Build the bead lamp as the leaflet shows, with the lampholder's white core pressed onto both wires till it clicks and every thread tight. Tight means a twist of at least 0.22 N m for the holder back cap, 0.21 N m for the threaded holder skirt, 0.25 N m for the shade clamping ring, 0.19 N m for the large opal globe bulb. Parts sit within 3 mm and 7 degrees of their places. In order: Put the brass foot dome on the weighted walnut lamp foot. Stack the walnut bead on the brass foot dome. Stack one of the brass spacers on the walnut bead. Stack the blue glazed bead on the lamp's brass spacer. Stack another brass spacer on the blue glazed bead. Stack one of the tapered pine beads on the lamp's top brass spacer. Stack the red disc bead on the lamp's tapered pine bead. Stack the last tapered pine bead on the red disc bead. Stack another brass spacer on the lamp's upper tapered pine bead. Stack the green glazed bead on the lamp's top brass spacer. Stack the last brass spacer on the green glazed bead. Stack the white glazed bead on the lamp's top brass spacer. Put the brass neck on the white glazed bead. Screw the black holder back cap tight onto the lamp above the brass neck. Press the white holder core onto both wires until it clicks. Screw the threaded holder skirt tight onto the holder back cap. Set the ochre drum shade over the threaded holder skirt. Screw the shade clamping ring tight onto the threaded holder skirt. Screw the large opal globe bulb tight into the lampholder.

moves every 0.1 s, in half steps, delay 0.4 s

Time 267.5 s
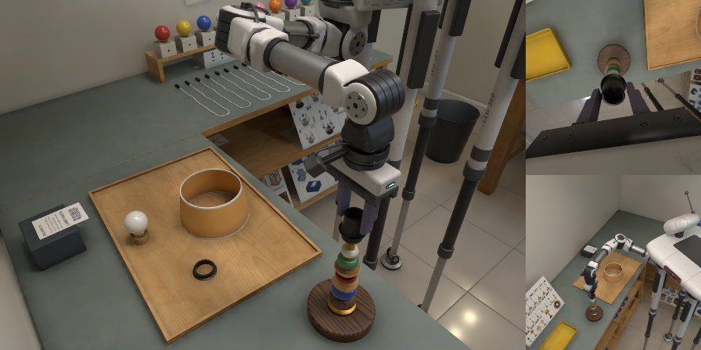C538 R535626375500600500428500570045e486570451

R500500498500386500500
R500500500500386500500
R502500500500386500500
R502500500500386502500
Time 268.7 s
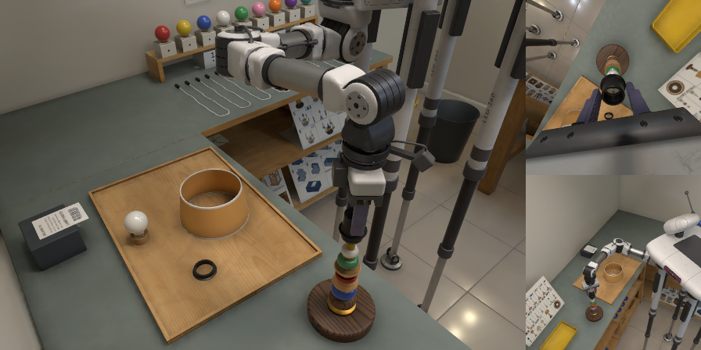C538 R535626375500600500506500400045e485579449

R500500500500396500500
R498500500500414502500e500514498
R500500500500438502500
R500500500500466500500
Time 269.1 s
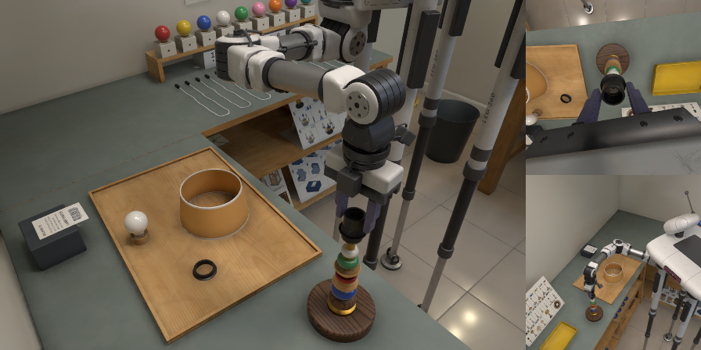C538 R535625375500600500584500446045e485581449

hold
hold
hold
R500502500500500500484
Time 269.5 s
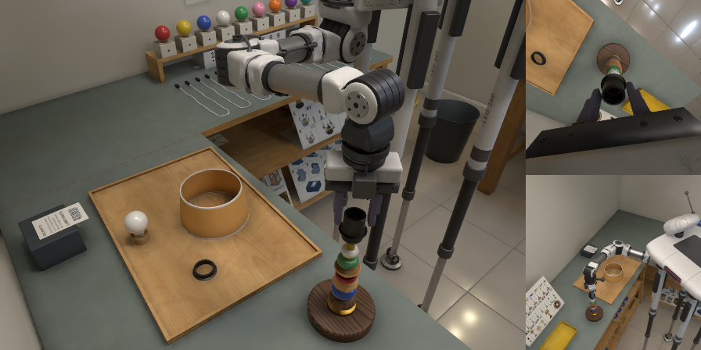C538 R535626375500600500600500495045e485583448

hold
R500500500
hold
hold
hold
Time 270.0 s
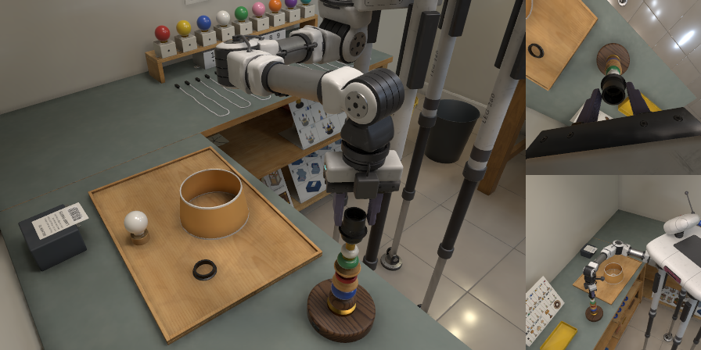C538 R535626375500600500600500501045e485583448

R500500500500512500500
R500500500500534500490
R500500500500560500500
R500500500500586500500
R500500500500604498500
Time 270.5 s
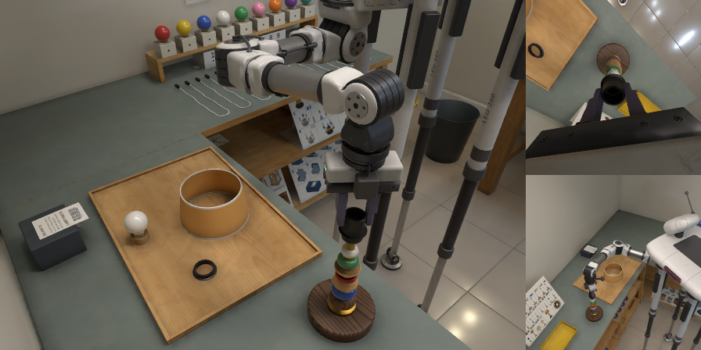C538 R535626375500600500600500501037e485584448

R500500500500612498500
R500500500500612498500
R500500500500612498500
R500500500500612498500
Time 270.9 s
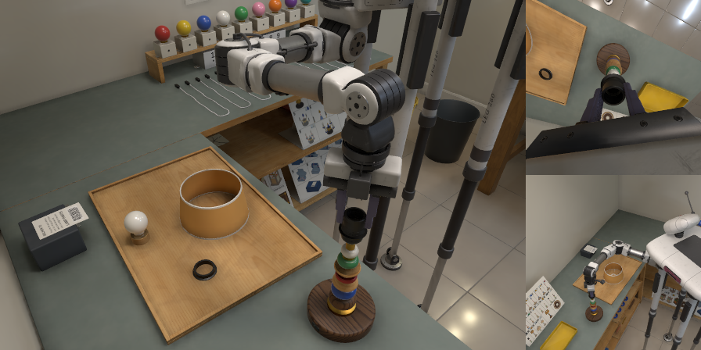C538 R535626375500600500588500452036e485582449

R500502500498614500500e500496500
R500502500498614500500
R500502498500612498500
R500502498500612498500
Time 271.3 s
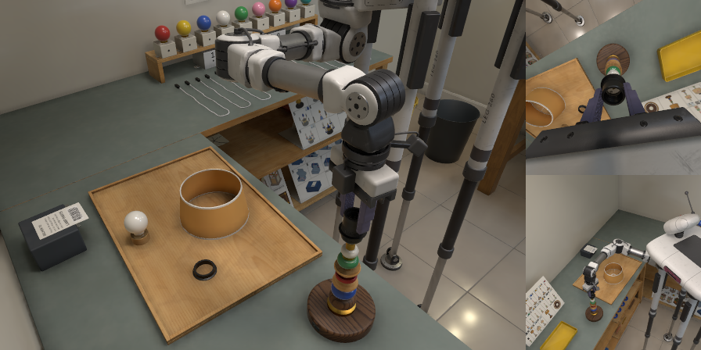C538 R535626375500600501524501403036e485579449

R500502500498612500500
R500502500498612500500
R500502500500612500500
R500502500500612500500
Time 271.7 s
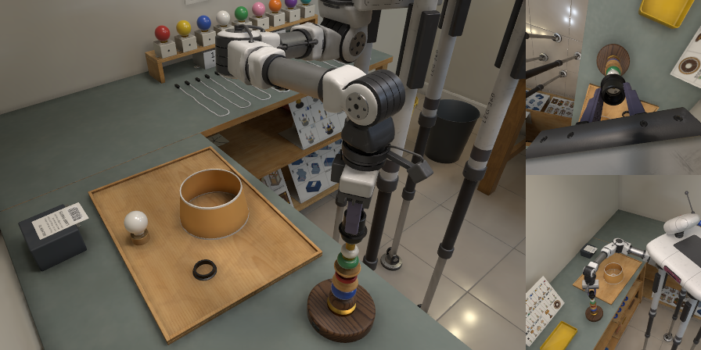C538 R535626375500600501445501416036e485577449

R500502500500612498500
R500502500500614498500
R500504500500614498500
R500504500500612498500
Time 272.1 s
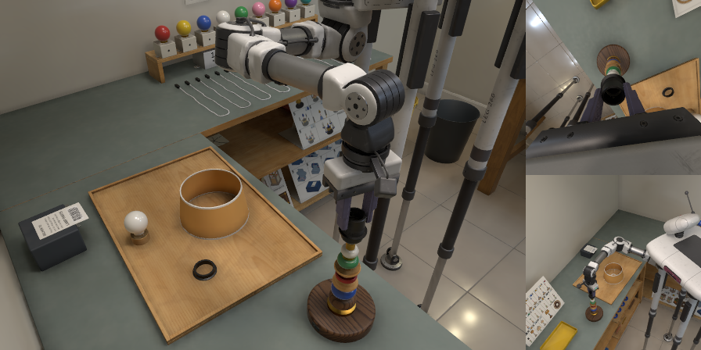C538 R535626375500600500404500473036e485575450

R500504500500612498500e502488502
R500504500500606498500
R500504500500590498500
R500504500500570500500
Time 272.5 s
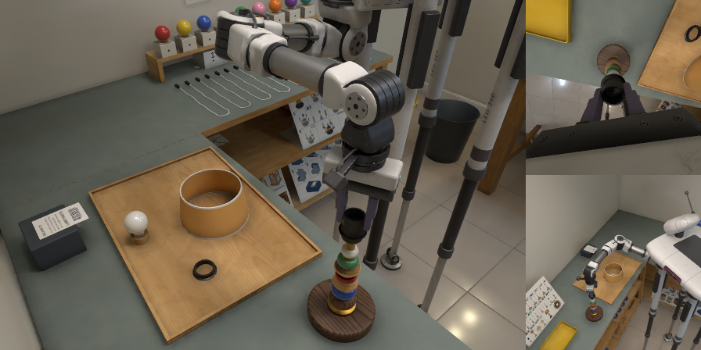C538 R535626375500600500421500562036e486570451

R500504500500548500500
R500504500500532500500
R500504500500520500500
R500504500500512500500
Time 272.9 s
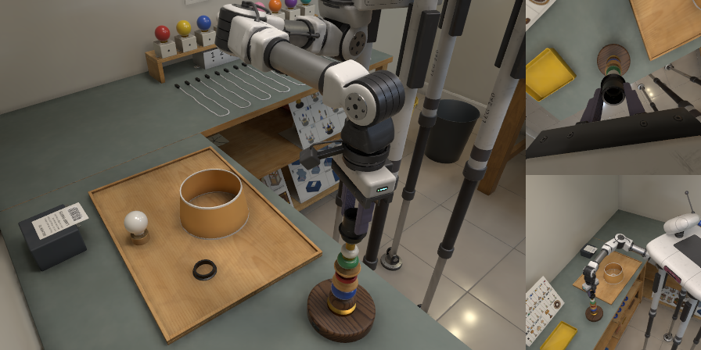C538 R535626375500600500480500598036e487567451

hold
R500504500500504500500
hold
hold
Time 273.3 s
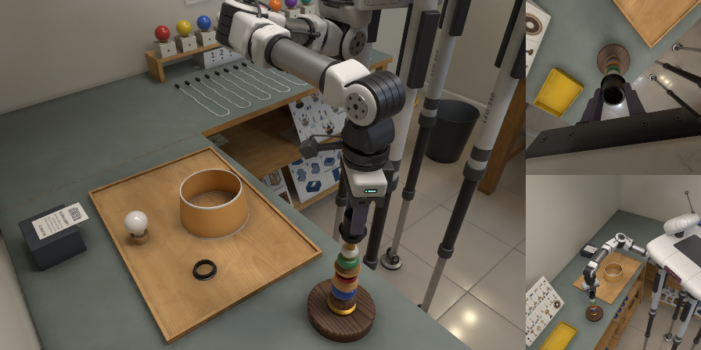C538 R535626375500600500500500600036e487566451

R500500500500500500500
hold
hold
hold
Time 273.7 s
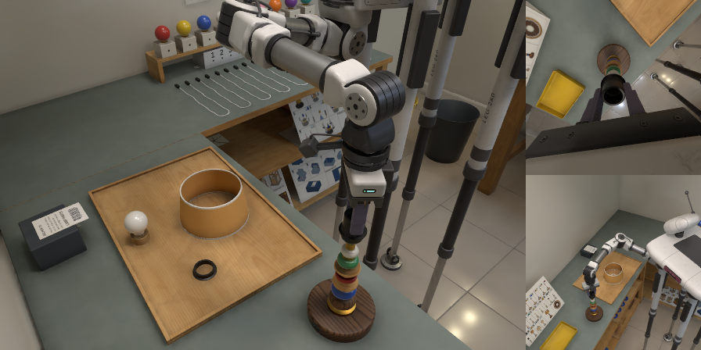C538 R535626375500600500502500600036e487566451

R500500500500500500510
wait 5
R500492500
R500468500
R496448508498496500500
R481446529498480500500
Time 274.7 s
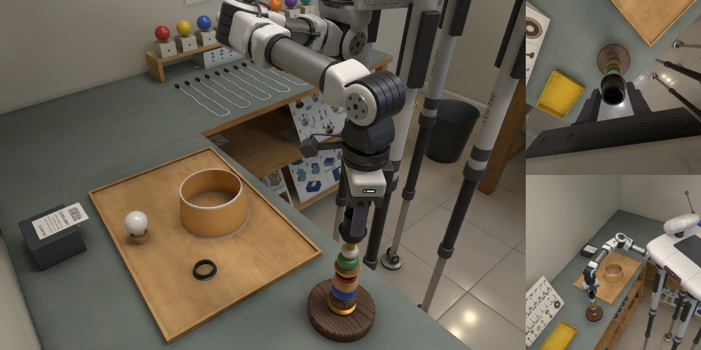C538 R535626375500600500502500600046e487566451

R463464554498460500500
R446500578498442500500
R438534593496430498500
R433550597496426498500
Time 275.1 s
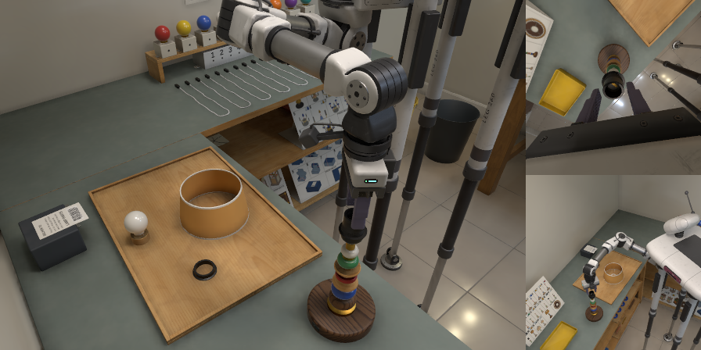C538 R534619376500600499499501600046e486562455

R435552597496428498500
R435554597498428498500
R435556597498428498500e449564610
R438556595498428498500
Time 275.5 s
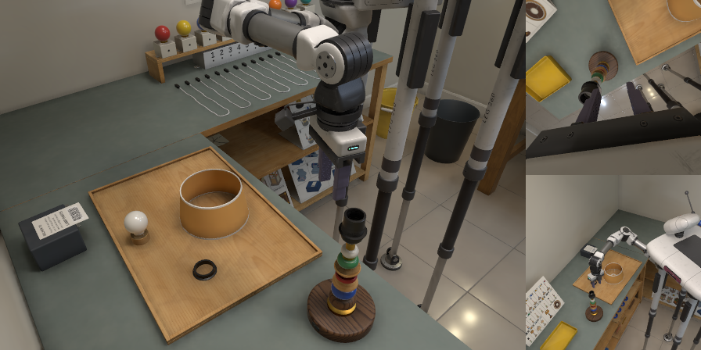C538 R523620393502600497457503590046e471566474

R438556595500428498500
R435556597500428498500
R435556597500428496500
R435558597502428496500
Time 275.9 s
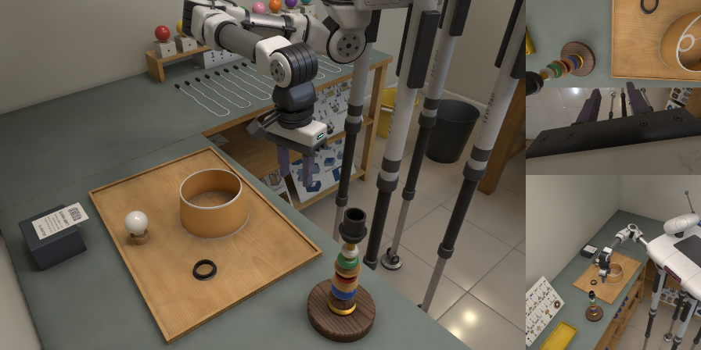C538 R511630411505600496421506561046e462575491

R437558597502428496500
R437560597502428496500
R440558591502434498500
R450550576502444498500
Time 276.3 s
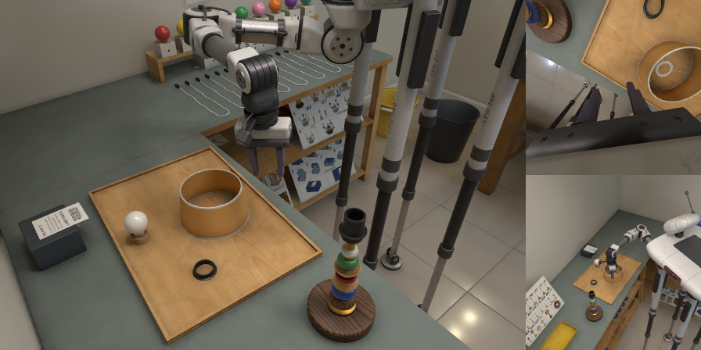C538 R497642432509600498401509512046e457587516

R463542556502458498500
R478532533502474500500e511516529
R489524516502488500500e505518514
R496516506e502512506
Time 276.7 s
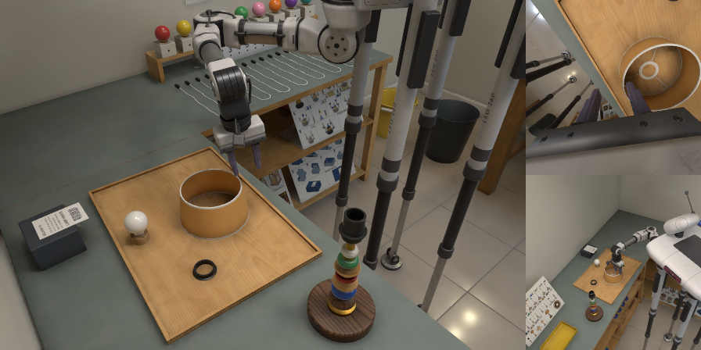C538 R484655452512599504408513463046e461596538

R498510502e500502500
hold
hold
hold
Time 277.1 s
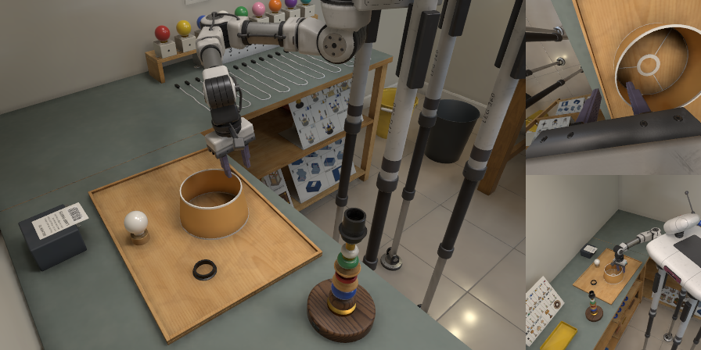C538 R479662461511599508418514444046e464600546

hold
hold
hold
hold
R500518500500498500488
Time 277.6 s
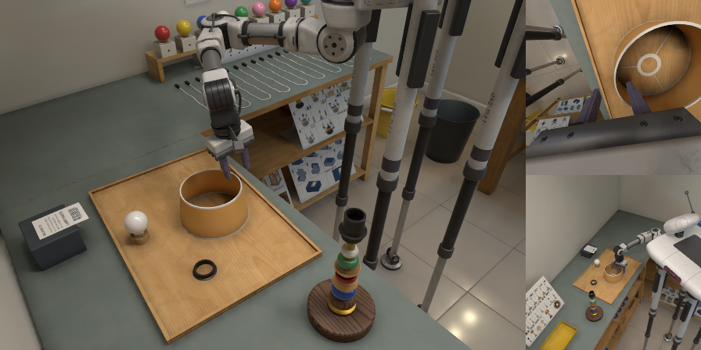C538 R479663461511599508418514444046e464600546

R502536500
R502540500
R500534500
R500524500
R500516500
hold
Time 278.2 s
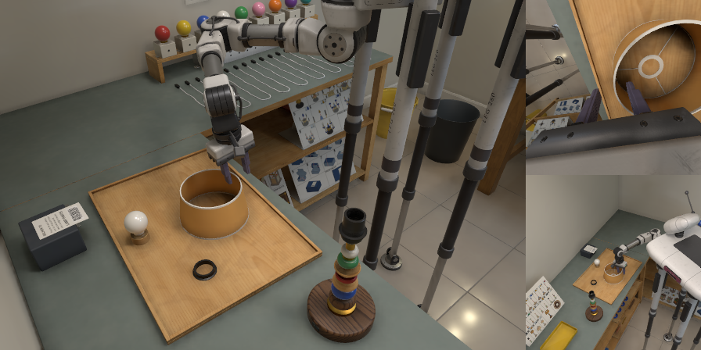C538 R479669461511599508419514443034e464603546

R500502500
hold
hold
R500500500500500500466
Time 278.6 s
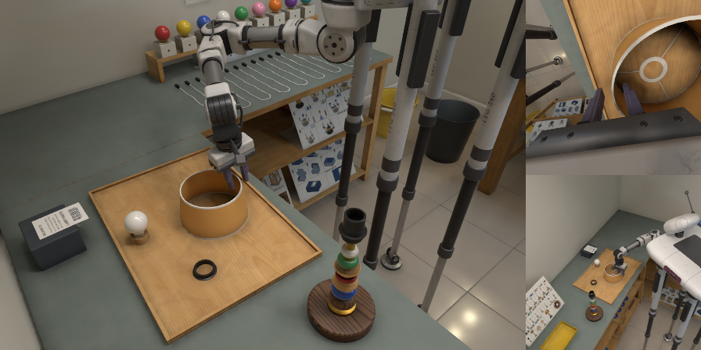C538 R479673461511599508419514443034e464605545

hold
hold
hold
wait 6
R502490498
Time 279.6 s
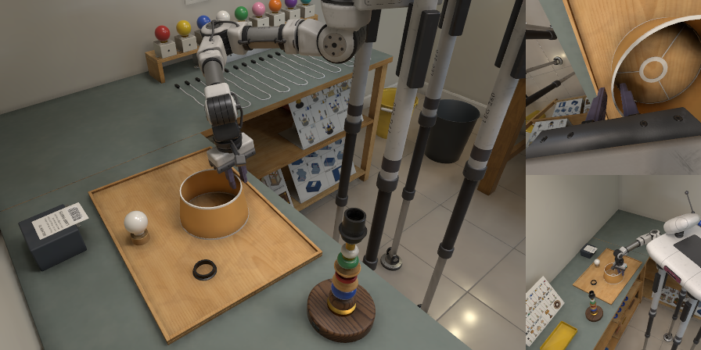C538 R479673461511599508419514443010e464605545

R506470494
R517446483
R531422469
R542408460500500500500
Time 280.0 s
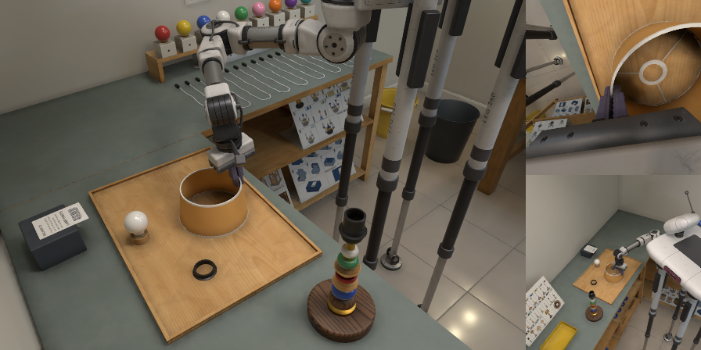C538 R479672461512599508419514443004e464604545

R546402454e481460443
R548400452
R550400450
R550402448
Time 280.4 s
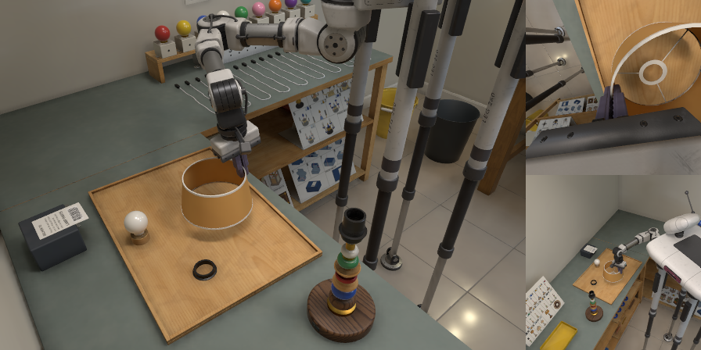C538 R484659456511599508419514443004e462599542

R550402448
R552404448
R555406446
R559410443
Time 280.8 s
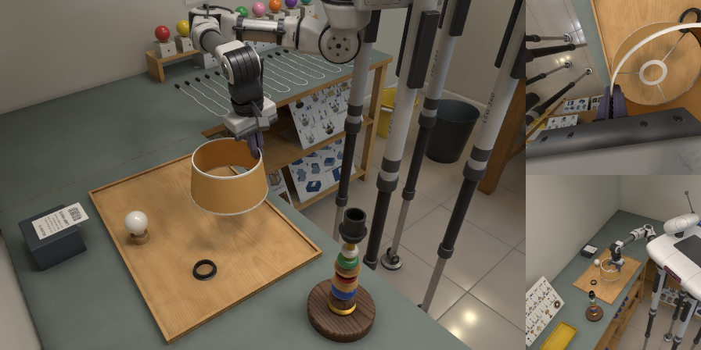C538 R495635444511599508419514443004e458586524

R561414439
R565422435
R569430431
R574440425
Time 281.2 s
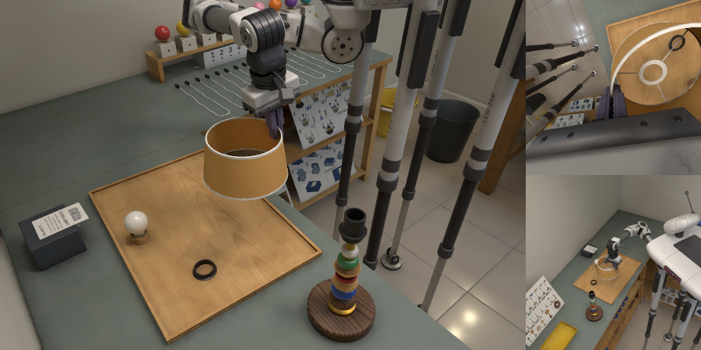C538 R505618434511599508419514443004e459576512

R578452422
R582468418498500500500
R584484416
R584498414
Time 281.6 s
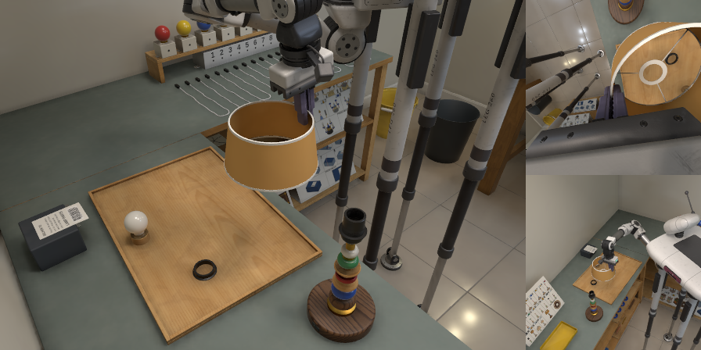C538 R519601420511599509419514444004e465564492

R584506414
R574512423
R557516441
R538518462
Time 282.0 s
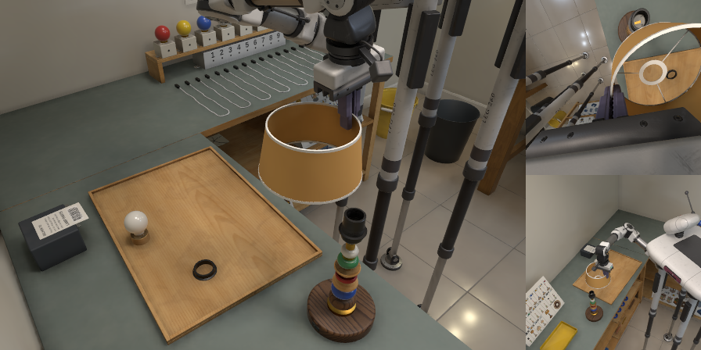C538 R537595403511599509419514443003e476557471

R519520479
R507516488
R502514496
R500508500
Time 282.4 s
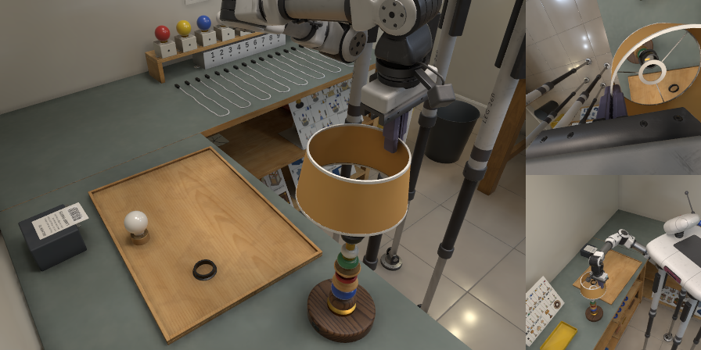C538 R552598388511599508419514443003e491557453

hold
hold
hold
R500500500
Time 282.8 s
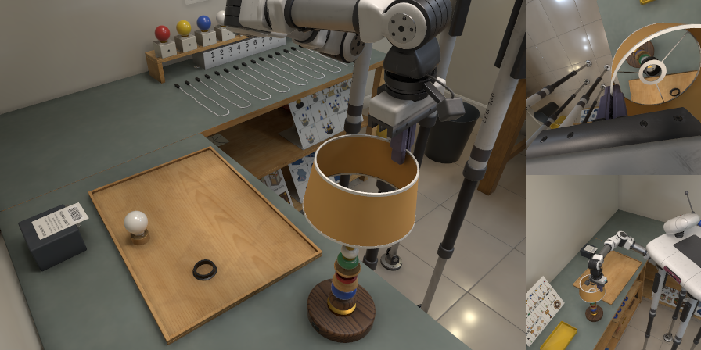C538 R553601386511599508419514443003e492558451

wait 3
R498502498
R496502496
R496504494
R496508496
R496510496
R498512498
R500518498
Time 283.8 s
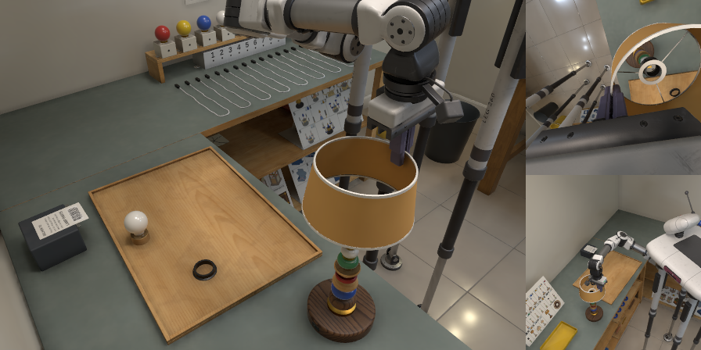C538 R553602386511599508419514443002e491559451

R500522500
R498528500
R498532500
R500530500
